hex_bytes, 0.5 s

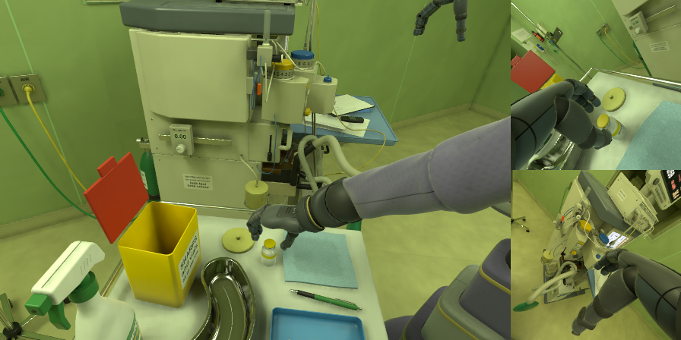R 457 122 813, 0 100 0, -62 0 78, 83, tips 17 -11 104, 26 92 107, 7 92 107. L 47 466 447, -16 98 6, 92 18 -36, 44, tips 17 -12 106, 26 -71 106, 7 -71 106. Camera 1459, 2 55 83, 100 -3 0

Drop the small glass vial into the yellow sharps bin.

80180080080080080000080080080080080080080080080081A82999C8008008006B67F78A980D8007908168007D0809
